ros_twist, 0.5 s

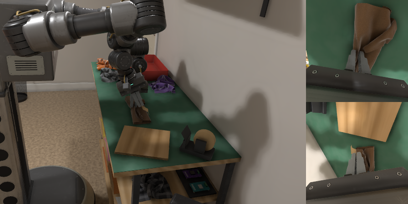R 463 -187 116, 43 -1 -91, -90 3 -43, 1. L 473 -35 31, -4 0 -100, 100 -2 -4, 9. Base. Camera 212 -1134 608, 28 85 -44, 96 -27 8

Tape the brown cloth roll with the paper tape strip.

right_twist: {linear: {x: -0.001, y: 0.053, z: -0.007}, angular: {x: 0.05, y: -0.07, z: 0.03}}
right_gripper: {position: 0.000}
left_twist: {linear: {x: 0.020, y: 0.004, z: 0.000}, angular: {x: -0.31, y: 0.04, z: 0.01}}
left_gripper: {position: 0.009}
cmd_vel: {linear: {x: 0.000, y: 0.000}, angular: {z: 0.000}}
